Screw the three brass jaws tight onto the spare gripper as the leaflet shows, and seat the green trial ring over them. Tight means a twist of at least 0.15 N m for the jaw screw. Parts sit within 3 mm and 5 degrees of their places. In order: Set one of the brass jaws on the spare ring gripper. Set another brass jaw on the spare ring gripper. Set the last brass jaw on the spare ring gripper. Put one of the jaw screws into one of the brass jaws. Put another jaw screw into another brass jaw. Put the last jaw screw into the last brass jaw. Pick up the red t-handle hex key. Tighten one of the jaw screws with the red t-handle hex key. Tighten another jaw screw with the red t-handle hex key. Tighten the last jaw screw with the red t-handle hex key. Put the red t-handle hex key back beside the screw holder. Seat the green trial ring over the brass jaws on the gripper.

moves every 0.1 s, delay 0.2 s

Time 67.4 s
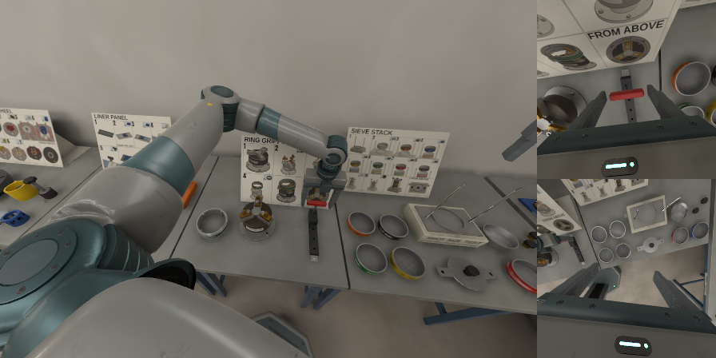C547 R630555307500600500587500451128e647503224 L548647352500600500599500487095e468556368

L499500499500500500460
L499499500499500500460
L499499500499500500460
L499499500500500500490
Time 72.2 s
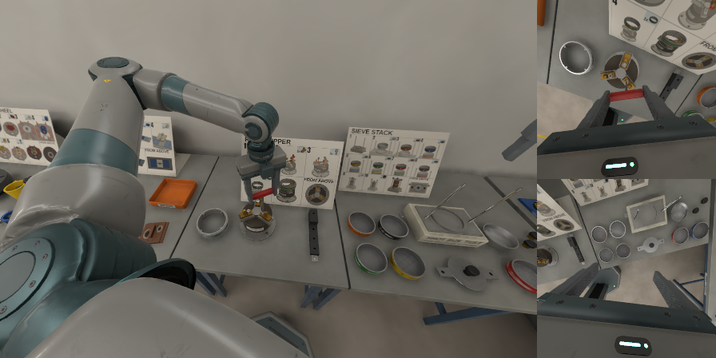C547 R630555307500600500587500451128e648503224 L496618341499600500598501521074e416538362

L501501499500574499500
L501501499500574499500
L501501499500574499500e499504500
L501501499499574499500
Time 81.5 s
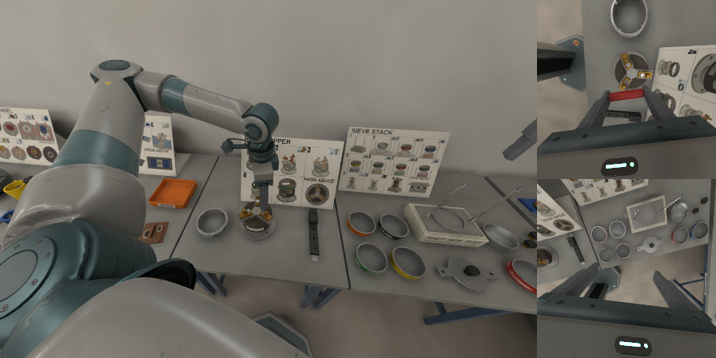C547 R631555307500600500587500451128e648503225 L496618341500600500489500599074e415539362

L500493499500458499500e501493499
L500496498500442500500e502494500
L499498499500432500500e503495500
L500499499500429500500
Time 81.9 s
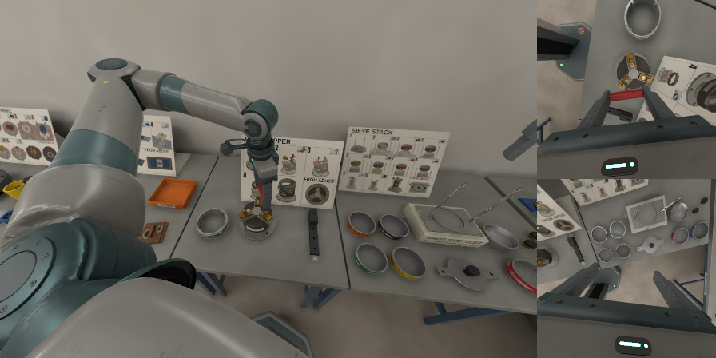C547 R630555307500600500587500451128e648503224 L497617341500600500452500588074e415538362

L500499500500428500500
L499499500500427500500e502498500
L499499500500427500500
L499499499500427500500
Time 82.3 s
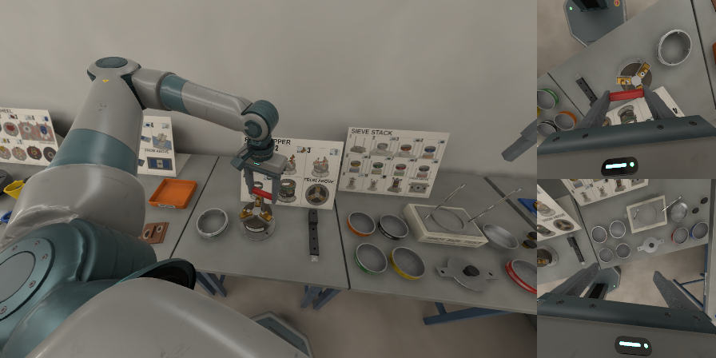C547 R631555307500600500587500451128e648503224 L497617341500600500403500526074e415538362

L499499499500428500500e502497500
L499499499500428500500
L499499499500428500500
L499499499500427500500e502497500
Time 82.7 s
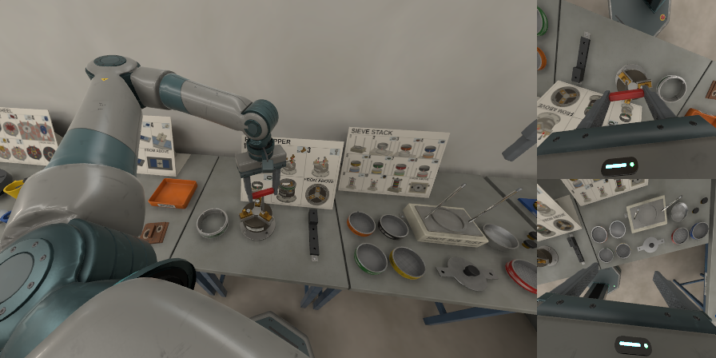C547 R631555307500600500587500451128e648503224 L496617341500600500415500448074e415537362

L499499499500427500500
L499499499500427500500
L500499498500427500500e502498501
L499499498500427500500
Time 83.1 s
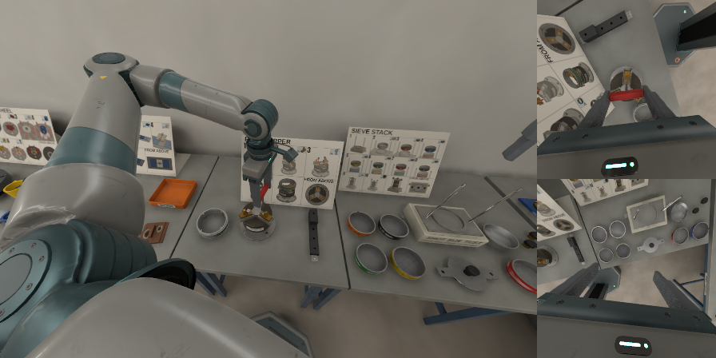C547 R631555307500600500587500451128e648503224 L496617341500600500491500400074e415536361

L499499498500428500500e502495500
L499499499500428499500
L500499499500428499500
L500499499500427499500e500498500
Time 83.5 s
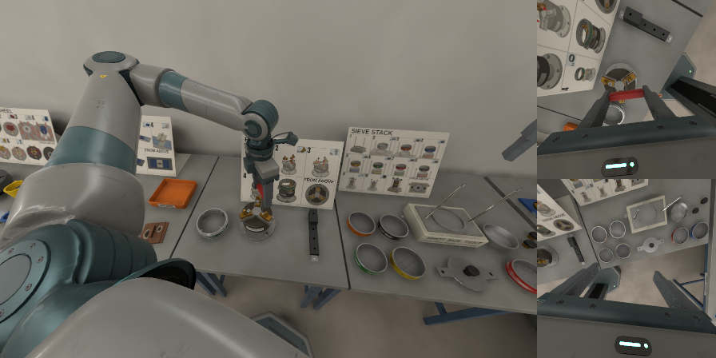C547 R631555307500600500587500451128e648503224 L496617341500600500558500419074e415535361

L500499498500427500500
L500499498500427500500
L500499498500427500500e502498501
L500499499500427499500
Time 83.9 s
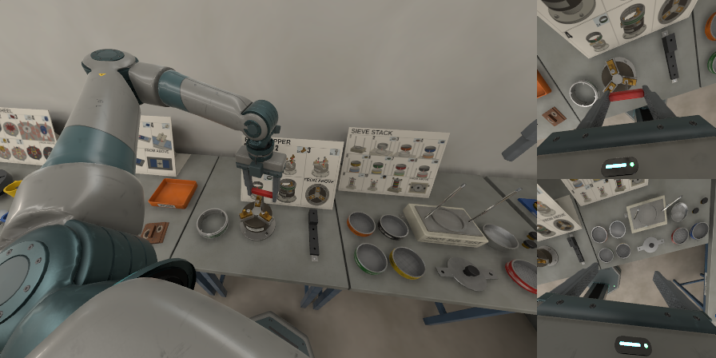C547 R631555307500600500587500451128e648503224 L496617341500600500599500487074e416534361

L499499499500427499500e500496499
L499502499500440499500
L499506499500462500500
L500507499500494500500
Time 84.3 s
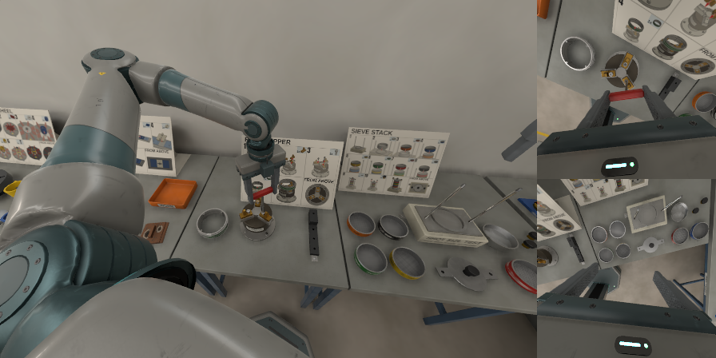C547 R631555307500600500587500451128e648503224 L496617341500600500579500562074e415533361

L500506499500528500500
L500504499500554500500e500503501
L499501499500568500500e500502500
L499501499500573500500
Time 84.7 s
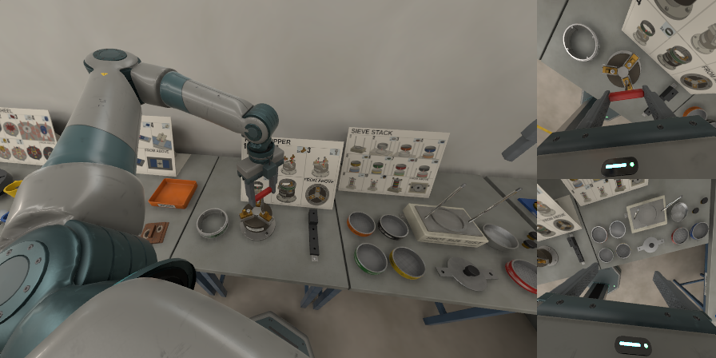C547 R631555307500600500587500451128e648503224 L496619341500600500591500543074e416534362

L500501499500574500500
L500501499500575500500e499504501
L500501500500575500500
L500501500500575500500
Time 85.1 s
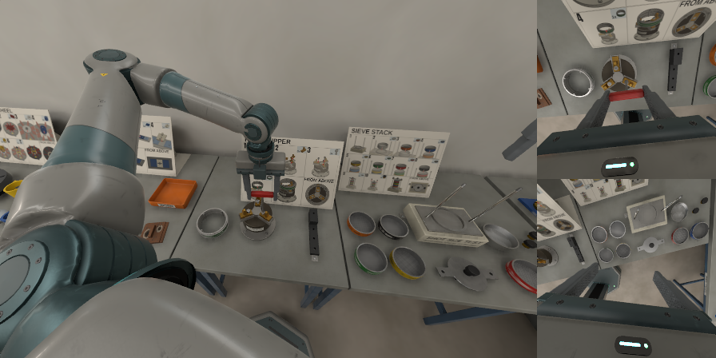C547 R631555307500600500587500451128e648503225 L496619341500600500593501462074e416535362

L500501500500575500500e500502500
L500501499500575500500
L500501499500575500500
L501501499500575500500e502502501
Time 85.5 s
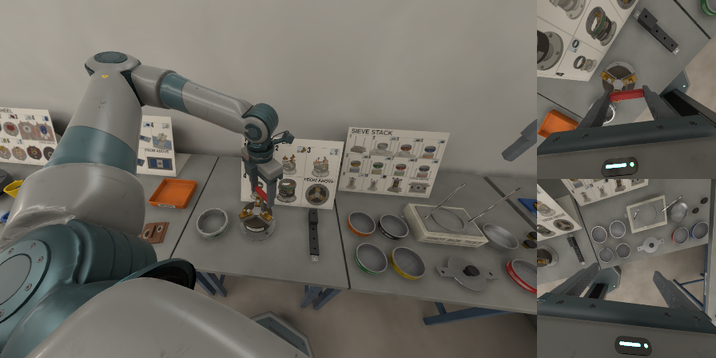C547 R631555307500600500587500451128e648503225 L496618341500600500544500410074e416535362

L501501499500575500500
L501501499500575500500
L500501499499575499500
L500501499499575499500e498504500
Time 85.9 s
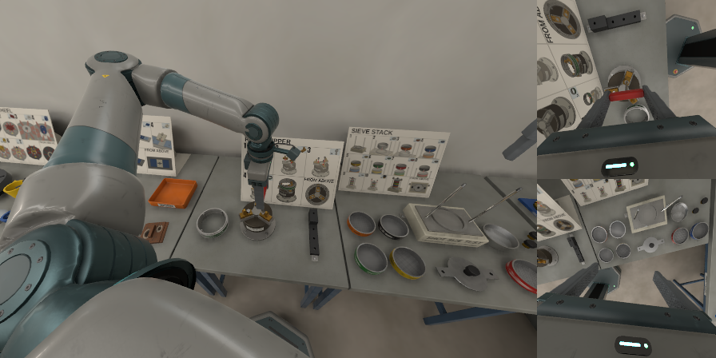C547 R631555307500600500587500451128e648503225 L496619341499600501453500412074e416536362

L500501499499575499500
L501501498500575499500
L501501498500575500500e502502501
L501501498500575500500
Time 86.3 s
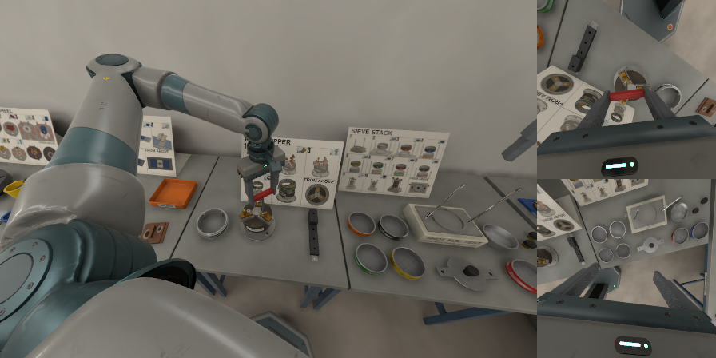C547 R631555307500600500587500451128e648503224 L496619341500600500403500475074e416537362

L500501498500575500500
L500501498499575499500e498504500
L500501498499575499500
L500501498499575499500
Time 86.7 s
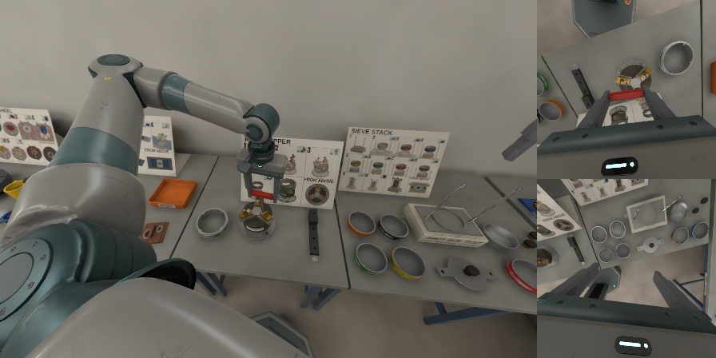C547 R631555307500600500587500451128e648503224 L496619341499600501411499546074e416537362

L500501498500575500500e501502500
L500501498500563500500
L500501498500540500500
hold
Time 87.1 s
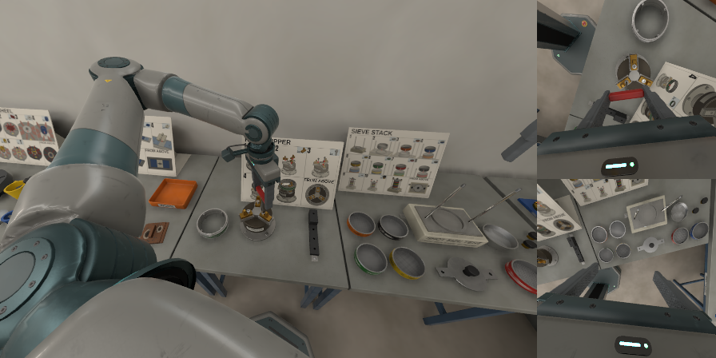C547 R631555307500600500587500451128e648503225 L497619341499600501472499596074e416537362

L500501499499507499500
hold
hold
hold
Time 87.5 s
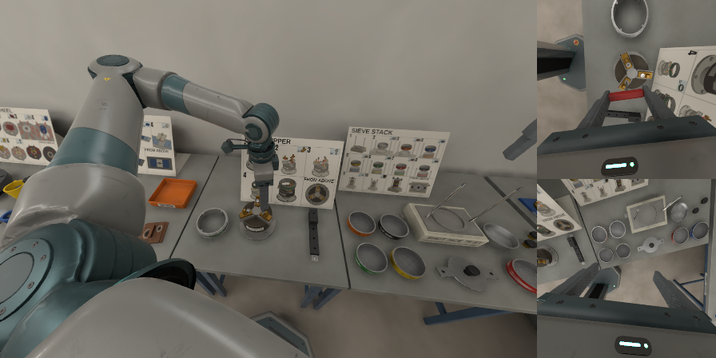C547 R631555307500600500587500451128e648503225 L497618341500600500489500599074e416537362

L500496498500495499500
L500493498500486499500
L500492499500467499500
L500494499500449499500e500497500
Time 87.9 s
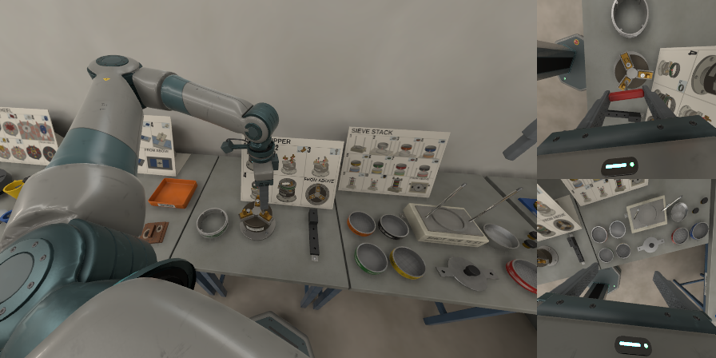C547 R631555307500600500587500451128e648503224 L496617341500600500480500598074e415537362

L500497499500436500500e502497501
L500498499500430500500
L500499499500428500500e503498501
L500499500500427500500
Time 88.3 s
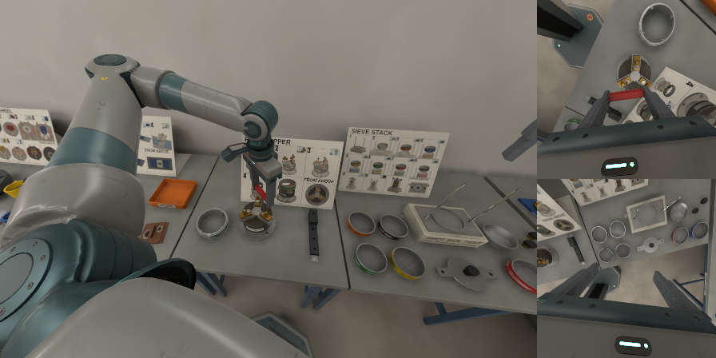C547 R631555307500600500587500451128e648503224 L497617341500600500429500570074e415537362

L499499500500427500500e501496500
L499499499500427500500
L499499499500428500500
L499499499500428500500e501496500
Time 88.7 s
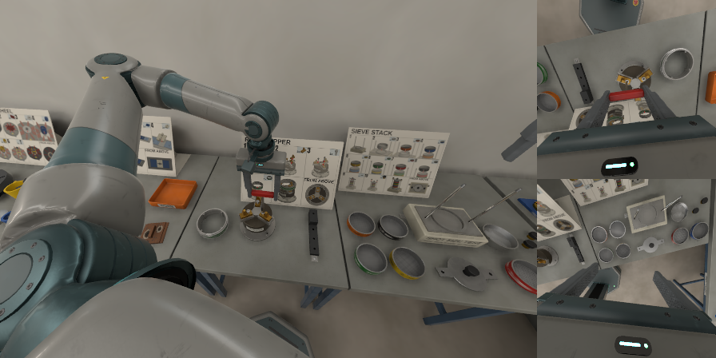C547 R631555307500600500587500451128e648503224 L497617341500600500400500495074e415536362

L499499499500428500500
L499499499500427500500
L499499499500427500500e501497500
L499499499500427500500
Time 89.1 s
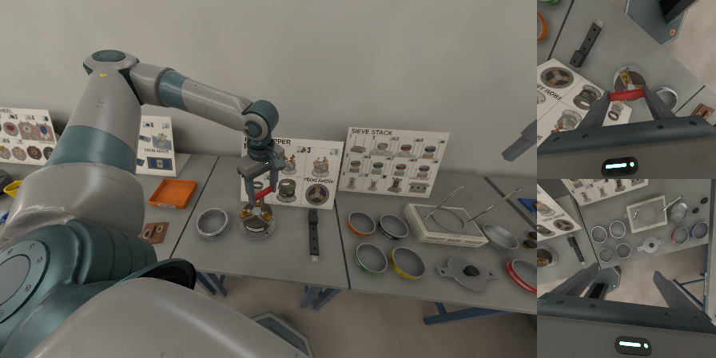C547 R631555307500600500587500451128e648503224 L496617341500600500443500418074e415535361

L499499499500427500500
L499499498500427500500e501497500
L499499498500428500500
L500499499500428499500
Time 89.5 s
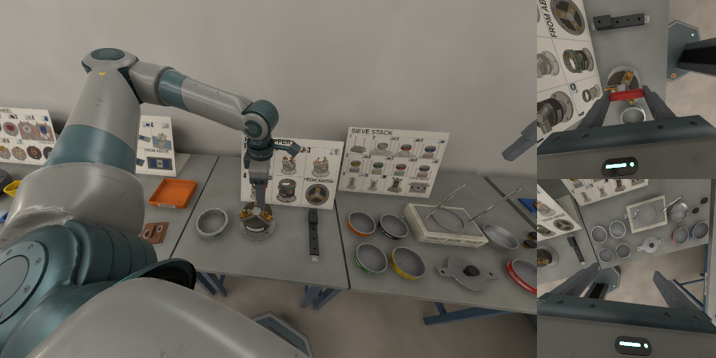C547 R631555307500600500587500451128e648503224 L496617341499600500521500402074e416534361

L500499499500428499500e501496499
L500499499500427499500
L499499498500427500500
L499499498500427500500
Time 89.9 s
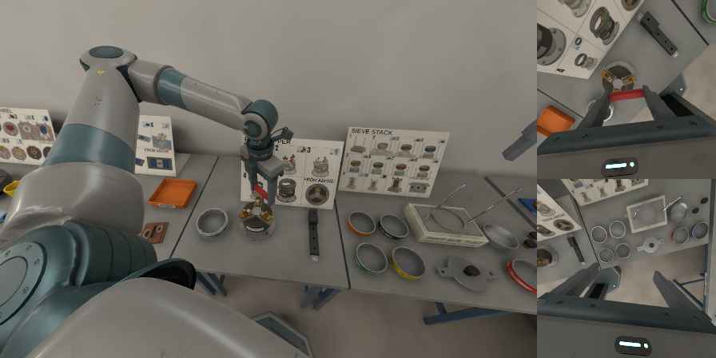C547 R631555307500600500587500451128e648503224 L496617341500600500586500449074e415532361

L500499499500427500500e503497501
L500499499500427500500
L500499499500428499500
L500500499500431499500e500498500
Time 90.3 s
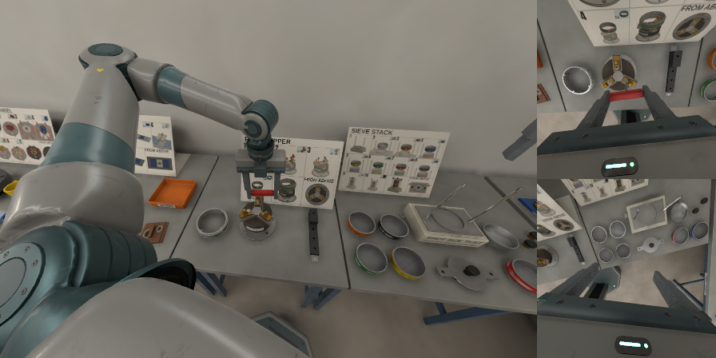C547 R630555307500600500587500451128e648503224 L496617341500600500598500518074e416532361

L499504499500450499500
L499507499500476500500
L499507499500512500500
L500504499500542500500e502503501
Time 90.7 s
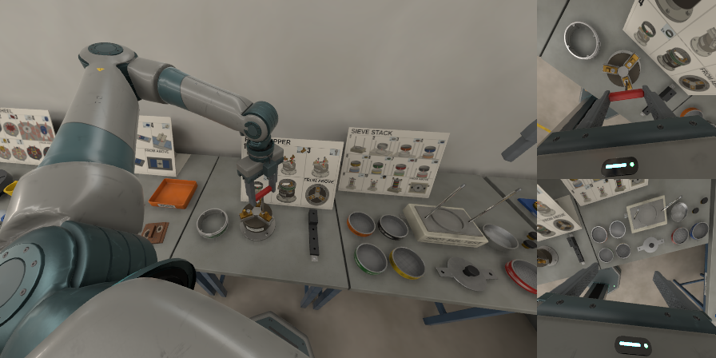C547 R631555307500600500587500451128e648503224 L496618341500600500570500571074e416532361

L500501499500562500500e500504501
L500501499500571500500
L500501499500574500500e500503501
L500501499500575500500
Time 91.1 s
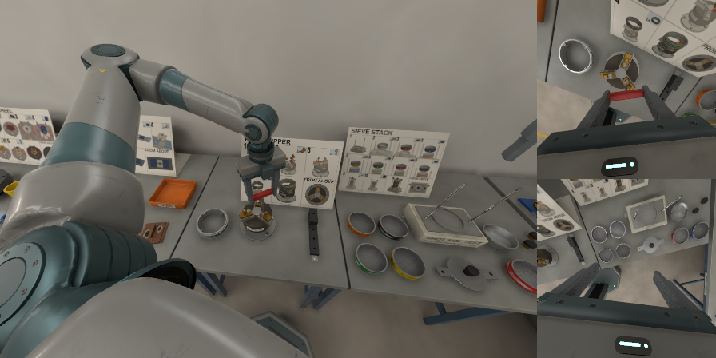C547 R631555307500600500587500451128e648503224 L496619341499600500599501514074e416533361

L500501499500575499500
L500501499500575499500e498504500
L500501499500575499500
L500501499500575500500
